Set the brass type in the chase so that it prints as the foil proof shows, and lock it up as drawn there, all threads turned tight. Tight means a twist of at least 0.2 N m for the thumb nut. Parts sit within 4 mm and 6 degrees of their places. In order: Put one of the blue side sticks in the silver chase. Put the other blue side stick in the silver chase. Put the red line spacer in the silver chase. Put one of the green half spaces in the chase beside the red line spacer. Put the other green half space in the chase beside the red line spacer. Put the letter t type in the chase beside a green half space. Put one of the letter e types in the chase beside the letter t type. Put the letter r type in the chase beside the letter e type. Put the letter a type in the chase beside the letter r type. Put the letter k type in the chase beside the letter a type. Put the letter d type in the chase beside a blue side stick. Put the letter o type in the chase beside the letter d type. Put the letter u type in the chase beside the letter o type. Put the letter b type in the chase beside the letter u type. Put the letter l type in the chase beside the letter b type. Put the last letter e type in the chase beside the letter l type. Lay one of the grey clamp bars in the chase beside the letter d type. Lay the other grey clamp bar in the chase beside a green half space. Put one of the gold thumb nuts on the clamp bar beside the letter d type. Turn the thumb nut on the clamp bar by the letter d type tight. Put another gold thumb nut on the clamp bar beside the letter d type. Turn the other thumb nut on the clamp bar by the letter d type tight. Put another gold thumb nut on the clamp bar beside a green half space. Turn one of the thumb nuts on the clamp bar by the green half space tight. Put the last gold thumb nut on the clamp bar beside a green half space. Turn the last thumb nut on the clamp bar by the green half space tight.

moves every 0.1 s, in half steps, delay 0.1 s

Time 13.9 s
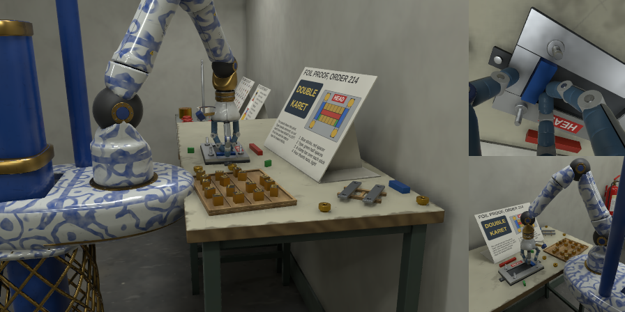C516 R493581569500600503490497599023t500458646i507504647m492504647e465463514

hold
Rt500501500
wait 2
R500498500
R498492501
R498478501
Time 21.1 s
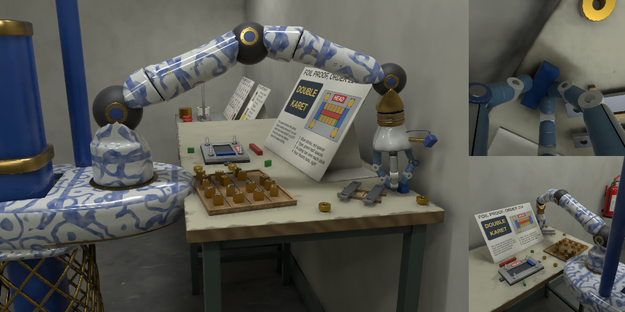C516 R595586492514599501404513477013t500473646i507505647m493505647e509503503

R497460500
R489428499498494501500
R475412497498486501500
R438426492497476502500
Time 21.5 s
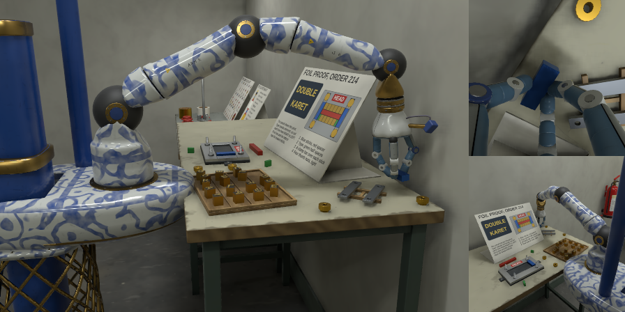C516 R593573492513599501405513473013t500473646i507505648m493505647e505496503

R403456486495468504500
R385480485495462504500
R381494483495458504500
R379500487495454506500
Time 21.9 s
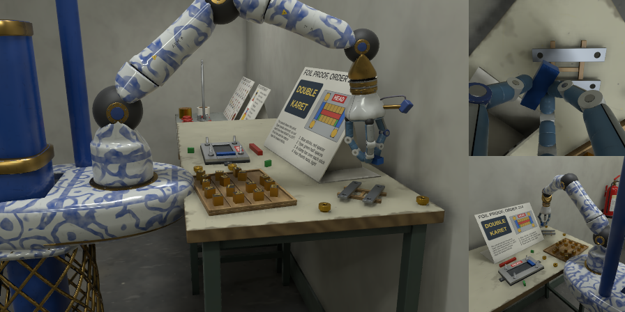C516 R571567489512599501415511448013t500473646i507505648m493505647e488475503

R385500498495452506500
R398500525495450506500
R410500554495450506500
R426500582493448508500
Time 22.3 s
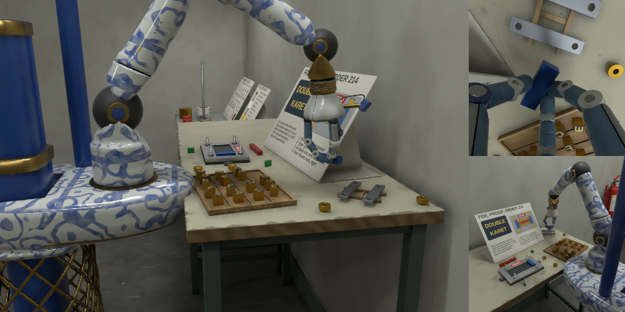C516 R551567492509600501435507425013t500473646i507505648m493505647e476466501

R443500597496448508500
R449500605496448508500
R450500606498450507500
R452500605499452506500
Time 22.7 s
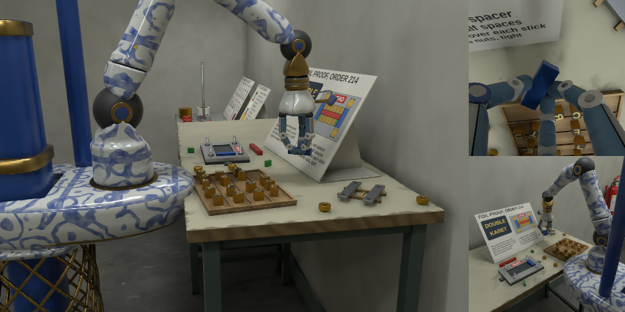C516 R537567515505600500471501404013t500473646i507505648m493505647e465462506

R452500605499454506500
R450500606499458506500
R451500603501464504500
R458500593500472503500
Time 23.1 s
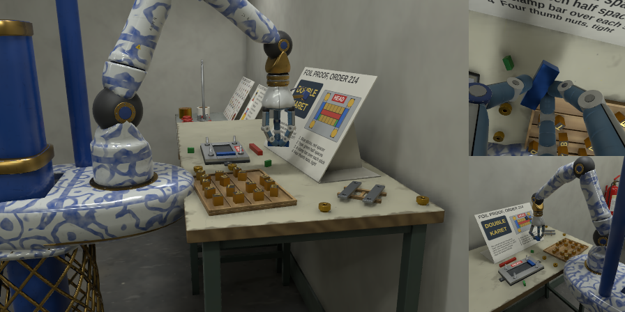C516 R527567538501600500502500400013t500473646i507505648m493505647e462461511

R466498577501480502500
R474498555501488502500
R482500536501494502500
R492500516
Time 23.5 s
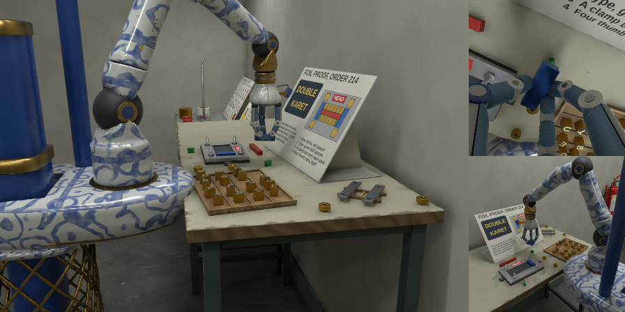C516 R521567550501600500512499401013t500473646i507505648m493505647e461462515

hold
hold
R500500500
hold
B499503500
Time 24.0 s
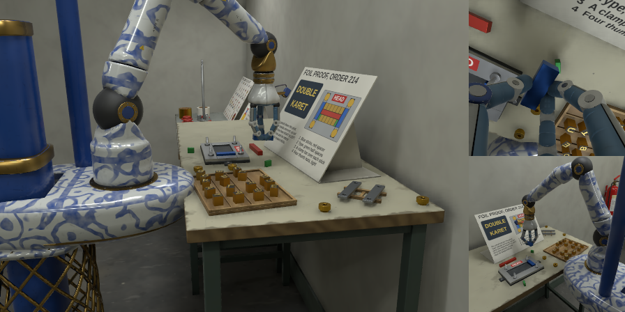C516 R521567551500600500513500401013t500473646i507505648m493505647e461462515

B496509500
B492515500
B489520500
B486525500
